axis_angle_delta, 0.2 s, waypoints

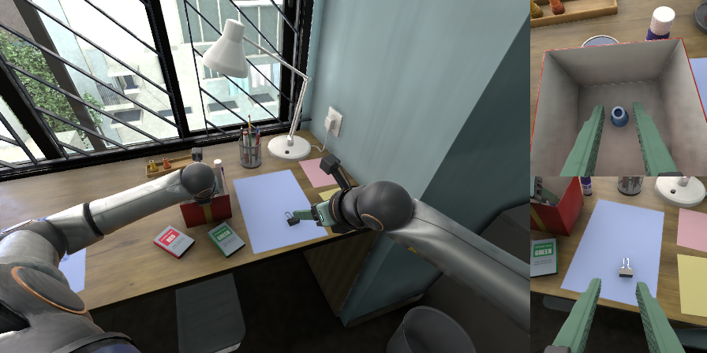R 472 159 142, 36 57 -74, 84 -54 0, 43. L 449 472 42, 39 46 -80, 77 -64 0, 34. Camera 111 45 558, 64 41 -65, 53 -85 0

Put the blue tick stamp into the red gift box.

left position: 0.0 0.0 0.0; rotation: -0.45 0.05 -0.89 0.1; gripper: 4.6
